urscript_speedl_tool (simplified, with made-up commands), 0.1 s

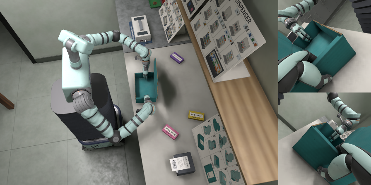R -11 1502 767, 0 97 24, -2 -24 97, 5, tips 13 33 102, 18 50 103, 4 51 103. L -18 1506 995, 0 100 4, -5 -4 100, 3, tips 12 -32 103, 17 -48 104, 4 -48 102. Base. Camera 1526, -4 87 49, 100 4 0

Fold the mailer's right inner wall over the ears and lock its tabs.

right: speedl(in_tool([-0.003, -0.010, 0.006, -0.02, 0.03, 0.01]), a=5)
right: rq_move(255)
right: set_thumb([0.000, 0.018, -0.006])
right: set_index([0.000, 0.000, 0.000])
right: set_middle([-0.001, -0.010, 0.003])
left: speedl(in_tool([0.000, 0.000, 0.000, 0.00, 0.00, 0.00]), a=5)
left: rq_move(255)
left: set_thumb([0.000, 0.000, 0.000])
left: set_index([0.000, 0.000, 0.000])
left: set_middle([0.000, 0.000, 0.000])
set_base([0.000, 0.000, 0.00])
